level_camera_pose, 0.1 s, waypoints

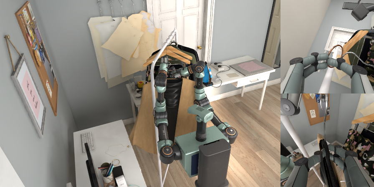R 164 836 1551, -84 41 36, 39 -1 92, 0, tips 0 -8 144, 12 8 147, -12 3 144. L 125 685 1538, 25 -28 93, 21 95 23, 0, tips 0 8 129, 12 -5 131, -12 -6 131. Camera 1545, -5 53 84, 99 10 0
R541709638416541536539499592000t500500500i500500500m500500500 L531671634525472593521595523000t500500500i500500500m500500500

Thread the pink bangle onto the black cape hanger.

Rt500518491i500483492m500479486 L531674634525471592521595524000t500496499i500505497m500505497
